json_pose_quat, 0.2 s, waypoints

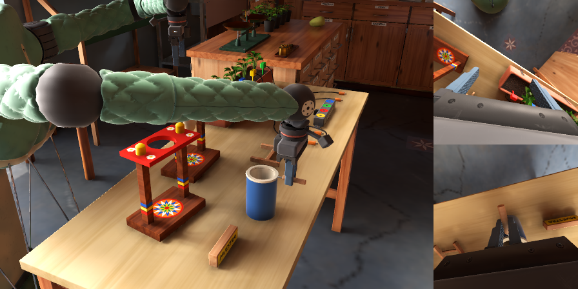R 961 -244 129, 0 0 -100, -34 -94 0, 12. L 579 324 281, 0 0 -100, 0 100 0, 110. Base. Camera 871 -1168 697, -9 88 -46, 99 10 -1
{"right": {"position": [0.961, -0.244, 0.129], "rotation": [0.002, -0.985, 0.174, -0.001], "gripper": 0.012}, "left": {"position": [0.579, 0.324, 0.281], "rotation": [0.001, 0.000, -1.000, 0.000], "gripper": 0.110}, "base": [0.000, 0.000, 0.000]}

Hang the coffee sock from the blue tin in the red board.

{"right": {"position": [0.960, -0.244, 0.150], "gripper": 0.000}, "left": {"position": [0.579, 0.323, 0.281]}}
